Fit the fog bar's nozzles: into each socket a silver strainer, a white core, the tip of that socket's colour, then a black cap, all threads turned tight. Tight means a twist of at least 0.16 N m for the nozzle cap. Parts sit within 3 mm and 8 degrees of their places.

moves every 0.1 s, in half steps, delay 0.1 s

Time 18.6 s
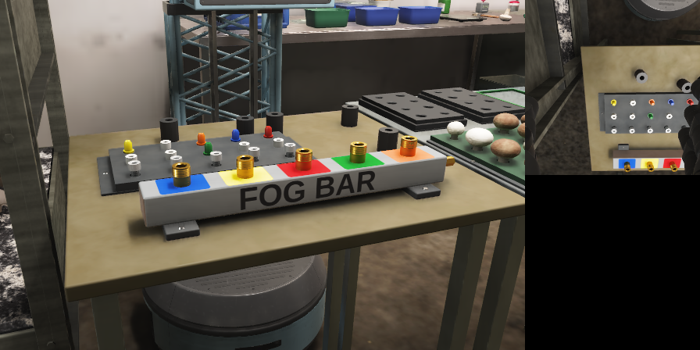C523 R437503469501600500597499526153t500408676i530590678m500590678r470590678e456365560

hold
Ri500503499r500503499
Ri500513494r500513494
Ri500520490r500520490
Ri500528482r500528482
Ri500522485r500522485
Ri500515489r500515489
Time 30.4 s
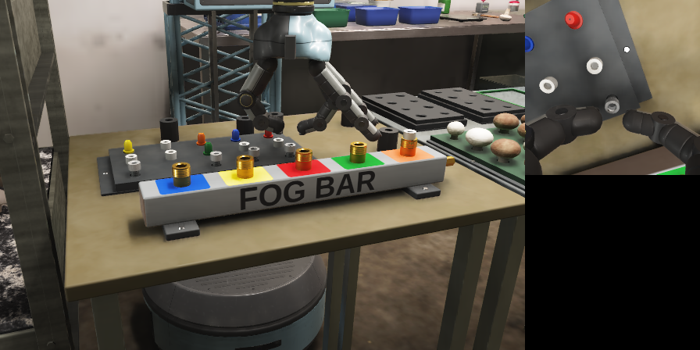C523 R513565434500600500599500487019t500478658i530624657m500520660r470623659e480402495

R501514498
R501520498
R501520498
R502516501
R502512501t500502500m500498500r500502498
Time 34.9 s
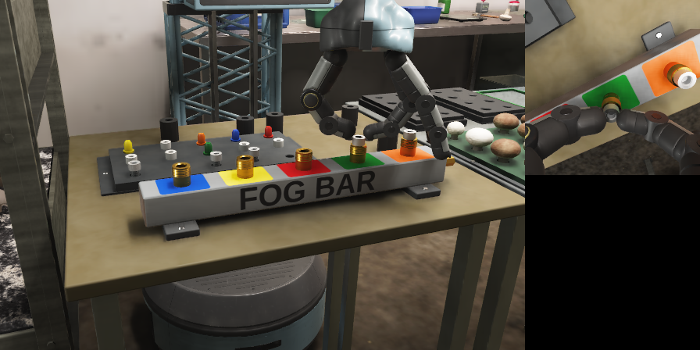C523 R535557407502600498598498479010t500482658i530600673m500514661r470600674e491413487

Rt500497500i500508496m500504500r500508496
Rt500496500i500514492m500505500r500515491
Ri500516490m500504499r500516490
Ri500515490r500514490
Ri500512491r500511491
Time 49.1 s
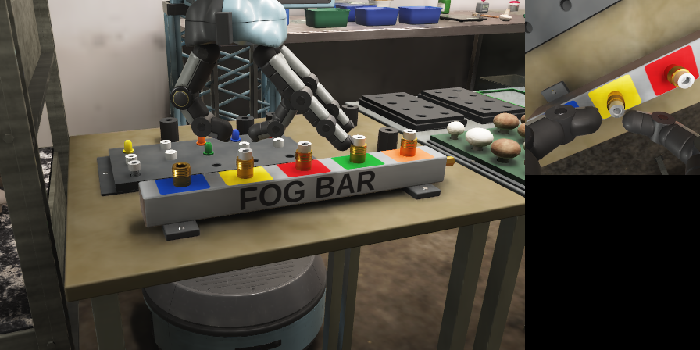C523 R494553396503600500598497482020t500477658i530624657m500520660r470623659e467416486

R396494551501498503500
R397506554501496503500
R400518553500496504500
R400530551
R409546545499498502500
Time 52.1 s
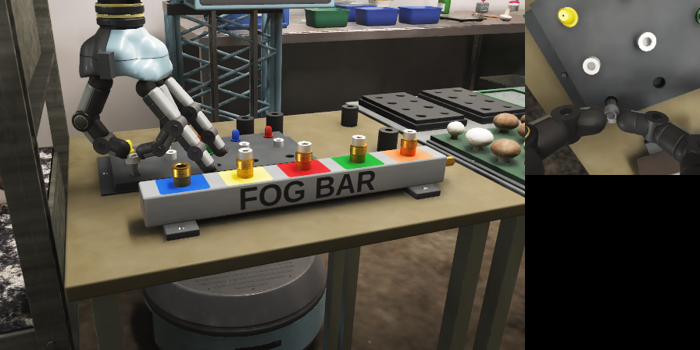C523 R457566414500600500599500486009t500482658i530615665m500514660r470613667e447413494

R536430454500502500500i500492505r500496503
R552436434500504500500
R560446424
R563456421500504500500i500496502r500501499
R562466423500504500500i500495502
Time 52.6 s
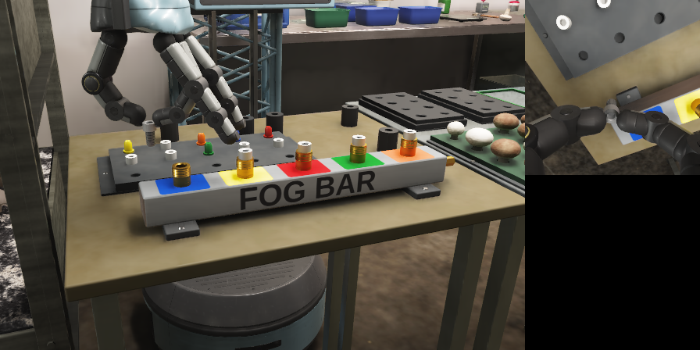C523 R468550400500600500599500483009t500482658i530606671m500514660r470609670e454410493

R552478434
R536492454i500496502r500498501
R518500475r500496502
R508502490
Rr500495503
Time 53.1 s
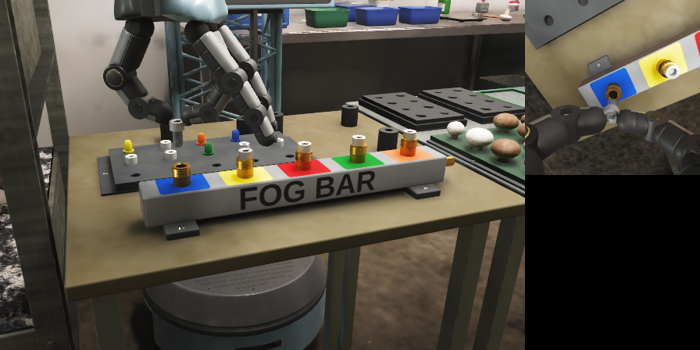C523 R478547388500600500598500482009t500482658i530600674m500514660r470607670e461417486

Rr500495503
hold
R499502502
R500508500
R503516499e496512494
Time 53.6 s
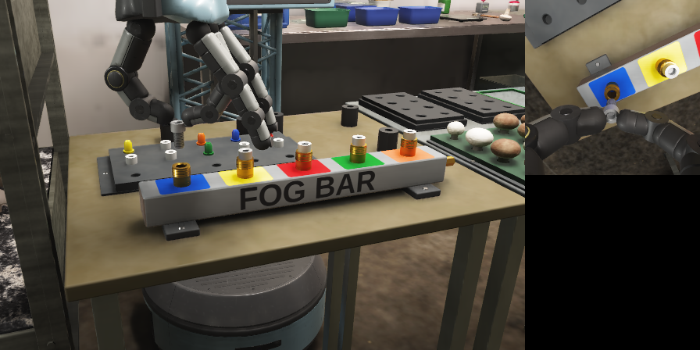C523 R478547388500600500598500482009t500482658i530600674m500514660r470602673e461417486

R503522499e496514492
R503524499e498514493
R500522500e501512492
R500520500e500510494
R500520500e500510494
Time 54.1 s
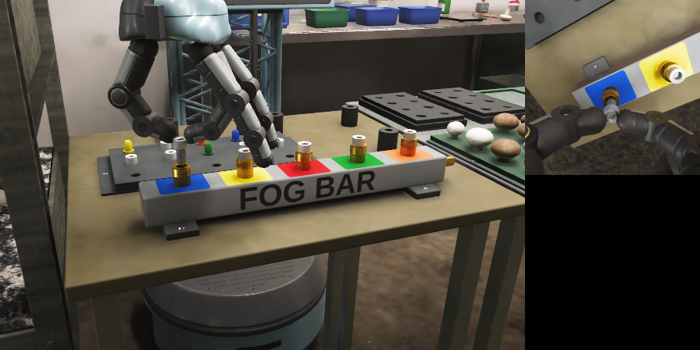C523 R479552388500600500598500482009t500482658i530600674m500514660r470602673e461420485

R500520500e500510494
R500520500e500510494
R500516500t500503499m500496498r500499500e500508496
R501510503t500501499m500499499e499506497
R500506500t500499500m500501500r500501500e501504498
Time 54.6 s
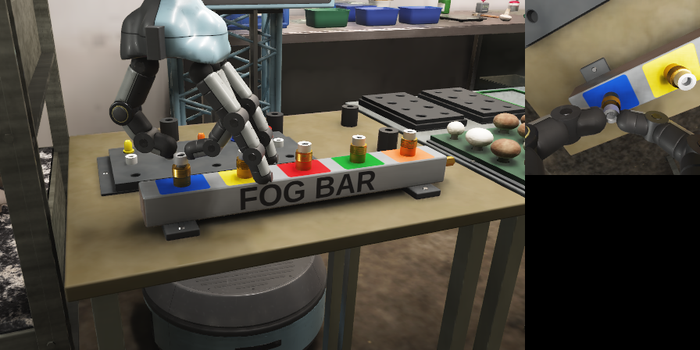C523 R478557388500600500598500482009t500482658i530600674m500514660r470601673e461423483

R500502500r500501500e500502500
Rt500498500m500502500
Rt500497500i500507496m500504500r500506496
Rt500496500i500511494m500505500r500510494
Rt500497500i500515490r500514491
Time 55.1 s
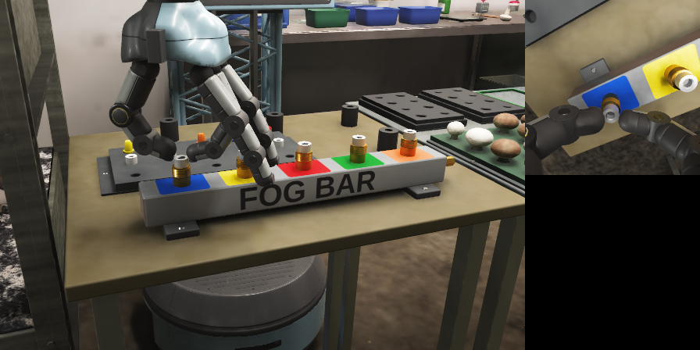C523 R479558388500600500598500482014t500480658i530602672m500517660r470605672e461423483

Ri500515490r500514490
R499490502i500513490
R499476504i500509493r500506495
R485466522500502500500i500506495r500505496
R465468555i500504497r500505496
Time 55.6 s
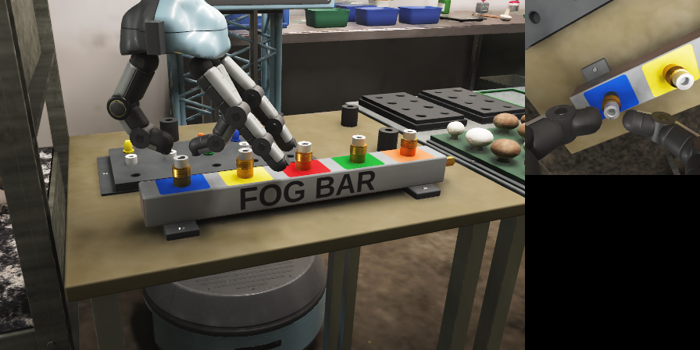C523 R478555388500600500598500482019t500477658i530621659m500520660r470620661e461422484

R444482582500502500500
R437500596500502500500r500502498
R436518598r500502498
R436528598503502499500
R438538594503504499500r500503497
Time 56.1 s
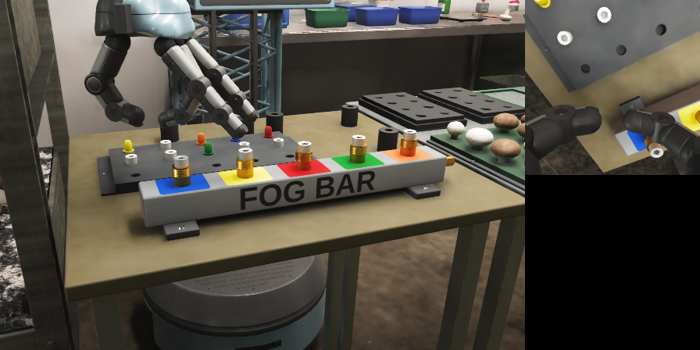C523 R464554409500600499598500480020t500477658i530625657m500520660r470622659e454408495

R442546587
R456548569
R471542545
R486530520r500504496
R495514507
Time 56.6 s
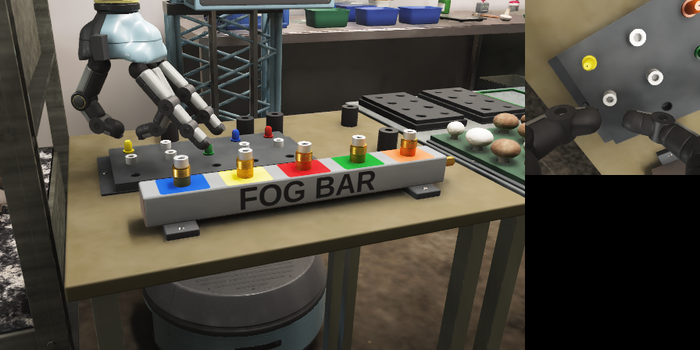C523 R453565427500600500598500478020t500477658i530625657m500520660r470622659e446405501

hold
hold
hold
R501508498
R503516499
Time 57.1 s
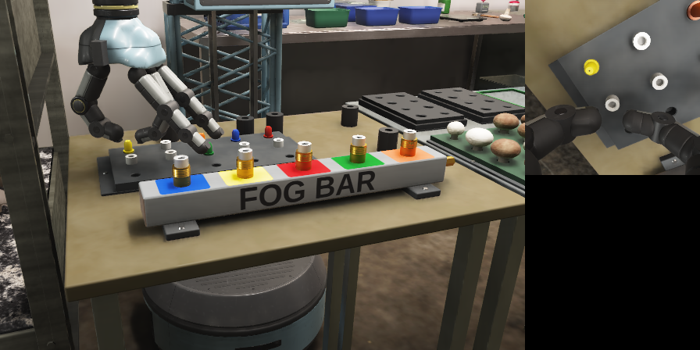C523 R452566427500600500598500478020t500477658i530625657m500520660r470622659e446406500

R502524501
R500524500
R500520500
R501516498498500499500t500502500m500498500r500503498
R502510501t500505500m500495500
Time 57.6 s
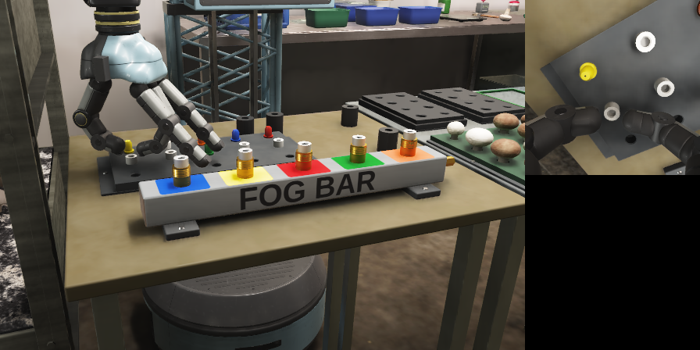C523 R452571427500600500598500478020t500477658i530625657m500520660r470622659e446409498

R499506502t500505500m500495500
Rt500505500m500495500
Rt500504500m500495500
Rt500500499m500495500
Ri500499501m500497498r500499501
Rt500502498i500494505m500495497r500493506
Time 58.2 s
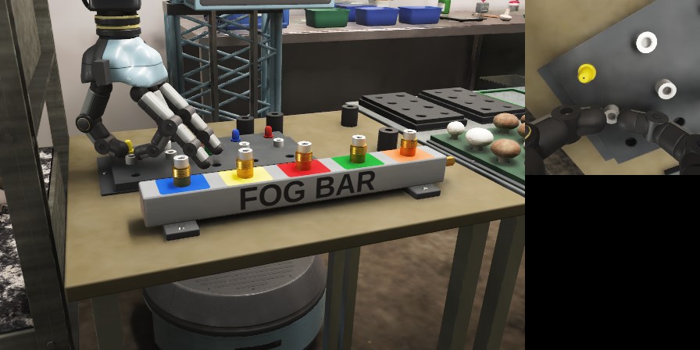C523 R452572427500600500598500478010t500481659i530625657m500514661r470624657e445410497

R500496500t500503498i500493506
R500486500t500504498i500493506m500495498r500492506
R505472493i500492506r500492506
R511456483i500492506r500492506
R524444464i500493505r500492505
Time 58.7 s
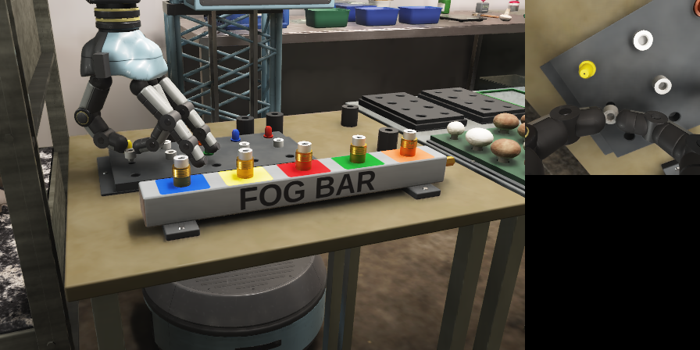C523 R453568426500600499598500478010t500481658i530615665m500514660r470614665e446408498

R538438444500502500500i500493505r500492505
R548442426r500492505
R554450417r500492504e527514478
R554458416502502501500e528524470
R555462414
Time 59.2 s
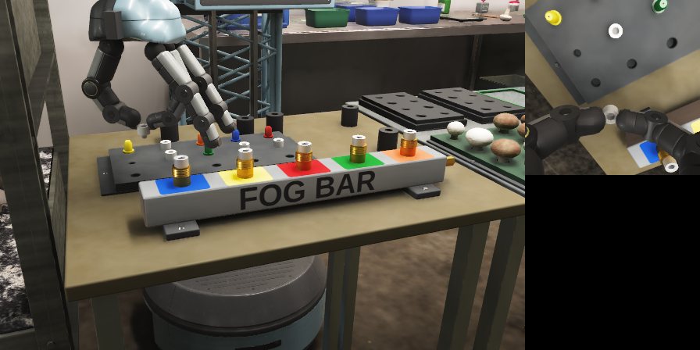C523 R464554410500600500597500478010t500481658i530607671m500514660r470602672e451407497

R555466414
R556472416
R545482429
R531496450
R516502474497502501500
